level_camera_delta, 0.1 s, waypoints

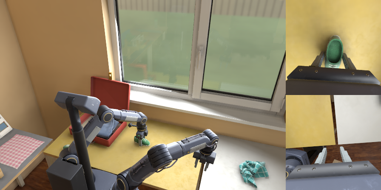R 294 1042 910, -9 100 4, 92 10 -39, 44. L -42 1231 1329, 0 100 0, 35 0 94, 60. Base. Camera 1245, -2 52 85, 100 3 0

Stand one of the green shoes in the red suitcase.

R500500500500500500500 L500500501500500500500 B500500500
